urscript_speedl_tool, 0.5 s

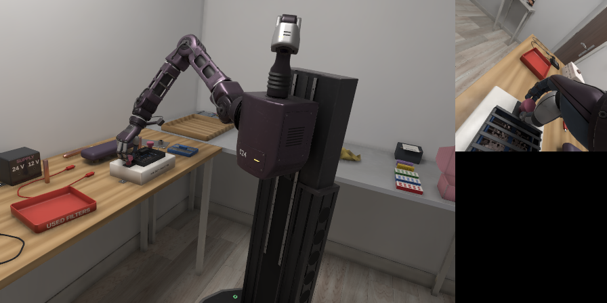R -312 453 1094, 0 100 0, -51 0 -86, 25, tips 13 21 105, 20 58 106, 5 60 105, -9 34 55, -18 33 50. Base. Camera 543, 4 34 94, 99 -11 0

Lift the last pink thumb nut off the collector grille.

speedl(in_tool([0.001, 0.003, -0.002, 0.00, 0.00, -0.99]), a=5)
rq_move(230)
set_thumb([0.003, 0.029, -0.011])
set_index([-0.001, -0.020, -0.005])
set_middle([0.000, -0.016, -0.005])
set_ring([0.000, 0.000, -0.007])
set_little([0.002, 0.003, -0.006])
set_base([0.000, 0.000, 0.000])
